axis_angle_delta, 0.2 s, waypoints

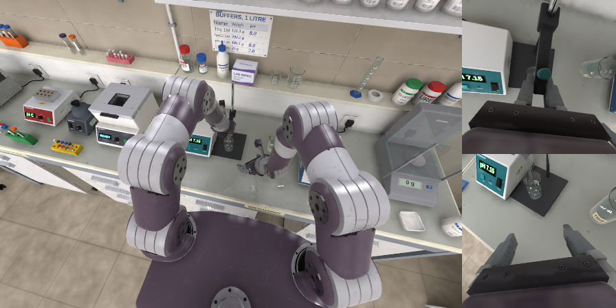R 441 31 134, 45 42 -78, 68 -73 0, 94. L 560 158 171, 44 -9 -90, -4 -100 8, 24. Camera 8 14 885, 52 12 -85, 23 -97 0

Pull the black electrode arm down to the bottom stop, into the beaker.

right position: 0.1 0.1 0.0; rotation: -0.97 0.20 -0.12 0.1
left position: -0.1 0.1 -0.7; rotation: -0.19 0.98 0.02 0.6; gripper: 4.4
